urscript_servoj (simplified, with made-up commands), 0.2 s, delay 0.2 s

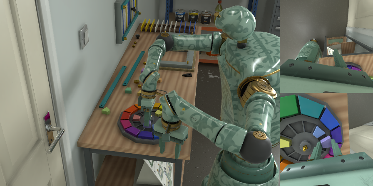R joints 106 9 -99 89 -112 82 -112, 508 60 62, 4 21 -98, 19 96 22, 32. L joints 120 76 -98 121 136 -116 144, 432 356 146, 0 0 -100, 87 -49 0, 48. Torso joints 207. Base. Camera 528 1282 973, 1 -85 -53, -100 -1 -1
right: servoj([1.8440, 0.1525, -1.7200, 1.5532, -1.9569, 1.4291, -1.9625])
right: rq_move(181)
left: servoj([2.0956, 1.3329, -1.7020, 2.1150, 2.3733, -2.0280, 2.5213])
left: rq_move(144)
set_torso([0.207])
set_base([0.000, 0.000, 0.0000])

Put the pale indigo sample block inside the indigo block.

right: servoj([1.8482, 0.1485, -1.7351, 1.5538, -1.9601, 1.4374, -1.9710])
right: rq_move(212)
set_base([0.000, 0.000, -0.0001])
